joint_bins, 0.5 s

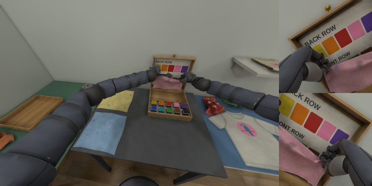R joints 87 46 -102 78 -161 24 -93, 767 -266 952, 52 15 -84, 85 0 53, 0, tips 15 46 121, 24 57 125, 4 56 124, -10 43 56, -22 42 51. L joints 82 4 -87 59 19 -44 79, 774 -79 986, 50 -22 -84, -84 9 -53, 0, tips 15 -49 121, 24 -57 125, 4 -55 123, -10 -43 56, -22 -42 51. Torso joints 652. Base. Head 5 42. Camera 134 7 1370, 74 7 -67, 9 -100 0

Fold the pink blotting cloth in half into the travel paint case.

107 130 149 126 124 127 117 0 128 128 128 128 128 128 128 128 128 128 128 128 128 128 128 122 126 126 128 121 127 133 0 128 128 128 128 128 128 128 128 128 128 128 128 128 128 128 128 128 128 128 128 128
